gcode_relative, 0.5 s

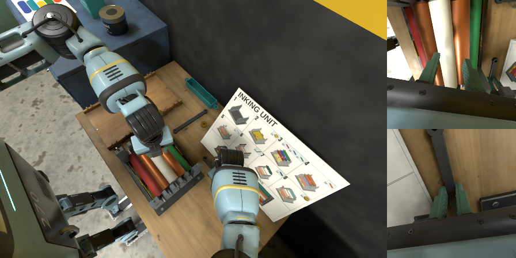R 541 -234 8, 0 -1 -100, -100 3 0, 16. L 391 -50 155, 0 0 -100, 95 -32 0, 41. Base. Camera 336 -270 744, 31 32 -89, 77 -64 4

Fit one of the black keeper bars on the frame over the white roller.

T1 G91 G1 X0.4 Y0.2 Z52.3 A-0.1 B0.0 C7.5 S0.0
T2 G91 G1 X23.2 Y11.2 Z27.7 A0.1 B0.0 C-25.8 S41.4
